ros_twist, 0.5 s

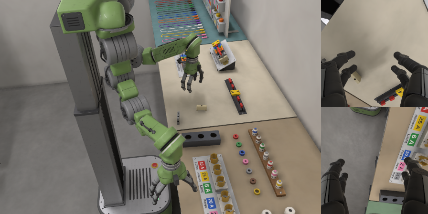R 221 -561 142, 0 0 -100, 98 22 0, 126, tips 18 -74 147, 18 74 147, -18 74 147, -18 -74 147. L 401 118 84, 1 2 -100, 68 73 2, 84, tips 18 50 147, 18 -50 146, -18 -49 147, -18 49 147. Base. Camera 190 -1174 1057, 2 76 -65, 99 -8 -7

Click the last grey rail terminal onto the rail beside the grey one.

right_twist: {linear: {x: 0.000, y: -0.001, z: 0.000}, angular: {x: 0.00, y: 0.00, z: 0.00}}
right_gripper: {position: 0.126}
right_thumb: {thumb_x: 0.000, thumb_y: 0.000, thumb_z: 0.000}
right_index: {index_x: 0.000, index_y: 0.000, index_z: 0.000}
right_middle: {middle_x: 0.000, middle_y: 0.000, middle_z: 0.000}
right_ring: {ring_x: 0.000, ring_y: 0.000, ring_z: 0.000}
left_twist: {linear: {x: -0.103, y: -0.242, z: 0.001}, angular: {x: -0.01, y: 0.00, z: 0.90}}
left_gripper: {position: 0.083}
left_thumb: {thumb_x: 0.000, thumb_y: 0.000, thumb_z: 0.000}
left_index: {index_x: 0.000, index_y: 0.000, index_z: 0.000}
left_middle: {middle_x: 0.000, middle_y: 0.000, middle_z: 0.000}
left_ring: {ring_x: 0.000, ring_y: 0.000, ring_z: 0.000}
cmd_vel: {linear: {x: 0.000, y: 0.000}, angular: {z: 0.000}}
